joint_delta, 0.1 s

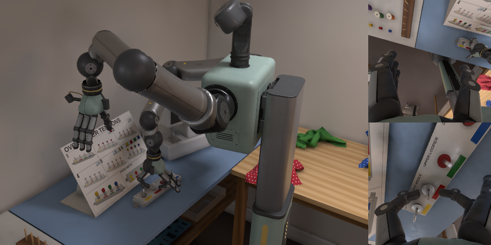R joints 81 7 -115 102 -66 -14 -14, 380 9 31, 0 0 -100, -95 -32 0, 35, tips 0 -27 129, 23 102 129, 0 25 131, -23 103 129. L joints 162 53 -141 122 -83 38 -128, 410 340 427, 0 0 -100, 0 -100 0, 126, tips 0 76 145, 23 -74 147, 0 -74 147, -23 -74 147. Torso joints 810. Base. Camera -312 1330 1047, 35 -83 -43, -92 -40 2

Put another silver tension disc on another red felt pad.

R520510516529481512519500t500500500i500500500m500501500r500500501 L500500500501500500500500 B500500500
